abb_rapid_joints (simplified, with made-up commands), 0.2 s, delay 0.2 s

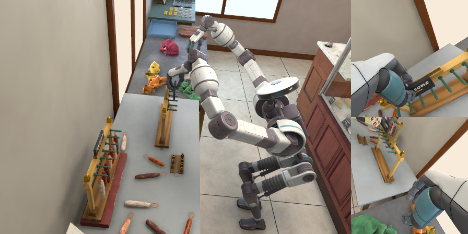R joints -23 104 96 78 111 -95 -30, 655 -604 344, 1 0 -100, 77 64 0, 37, tips 22 29 153, 30 87 155, 6 86 154. L joints 151 22 -79 88 80 -96 65, 775 -45 362, -2 0 -100, -100 0 2, 7, tips 21 -44 153, 30 -71 154, 6 -71 154. Torso joints 275. Base. Camera 758 1468 1332, 0 -78 -62, -100 -6 8
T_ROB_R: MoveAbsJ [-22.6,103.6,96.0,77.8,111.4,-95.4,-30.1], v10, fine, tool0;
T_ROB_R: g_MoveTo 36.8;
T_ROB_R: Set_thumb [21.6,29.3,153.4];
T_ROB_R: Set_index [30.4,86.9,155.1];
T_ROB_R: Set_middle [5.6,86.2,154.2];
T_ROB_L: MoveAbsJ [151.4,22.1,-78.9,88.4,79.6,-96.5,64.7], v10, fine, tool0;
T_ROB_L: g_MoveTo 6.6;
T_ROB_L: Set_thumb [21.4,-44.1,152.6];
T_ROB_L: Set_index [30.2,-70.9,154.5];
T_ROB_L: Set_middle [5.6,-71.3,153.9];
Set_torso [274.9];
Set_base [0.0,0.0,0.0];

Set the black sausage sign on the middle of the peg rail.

T_ROB_R: MoveAbsJ [-22.6,103.6,96.0,78.0,111.5,-95.3,-30.0], v10, fine, tool0;
T_ROB_R: Set_thumb [21.8,29.4,153.4];
T_ROB_R: Set_index [30.3,86.9,155.1];
T_ROB_R: Set_middle [5.7,86.2,154.2];
T_ROB_L: MoveAbsJ [151.2,15.2,-80.5,78.1,77.6,-93.5,61.6], v300, fine, tool0;
T_ROB_L: g_MoveTo 0.0;
T_ROB_L: Set_thumb [22.3,-54.0,149.3];
T_ROB_L: Set_index [29.5,-64.8,151.6];
T_ROB_L: Set_middle [5.8,-67.4,152.3];
Set_base [-0.1,0.0,0.0];
